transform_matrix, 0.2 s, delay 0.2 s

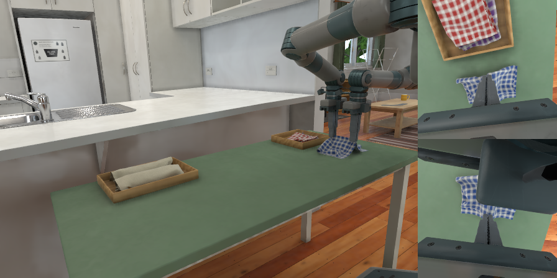R 419 -154 70, 2 0 -100, -5 -100 0, 2. L 526 -159 70, -3 0 -100, -6 -100 0, 2. Base. Camera -260 1013 413, 82 -51 -25, -54 -84 -5
right matrix: 0.998 -0.049 0.024 0.419 -0.049 -0.999 -0.004 -0.154 0.024 0.003 -1.000 0.070; gripper: 0.002
left matrix: 0.998 -0.056 -0.030 0.526 -0.055 -0.998 0.004 -0.159 -0.031 -0.003 -1.000 0.070; gripper: 0.002
base: 0.000 0.000 0.000

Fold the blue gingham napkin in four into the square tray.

right matrix: 0.999 -0.050 0.023 0.422 -0.049 -0.999 -0.005 -0.154 0.023 0.003 -1.000 0.110; gripper: 0.003
left matrix: 0.998 -0.047 -0.031 0.528 -0.047 -0.999 0.005 -0.160 -0.032 -0.004 -0.999 0.110
